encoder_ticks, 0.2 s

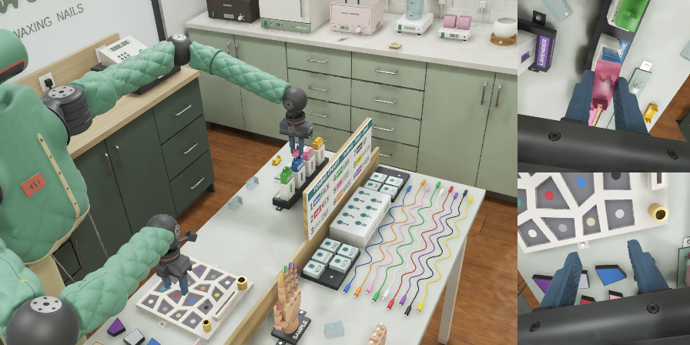R joints 93 31 -116 129 -104 70 23, 513 -21 149, 0 0 -100, 98 -21 0, 50. L joints 88 81 -101 97 88 -77 -81, 677 670 187, -1 -1 -100, -99 13 0, 22. Torso joints 828. Base. Camera 1163 -902 1246, -31 76 -57, 94 32 -9
3112,2397,733,3520,869,2844,2307,50,3045,2968,902,3153,3053,1173,1128,22,828,0,0,2048

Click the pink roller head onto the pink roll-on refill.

3113,2397,734,3521,870,2845,2307,50,3057,2969,884,3087,3065,1185,1021,0,827,0,0,2048
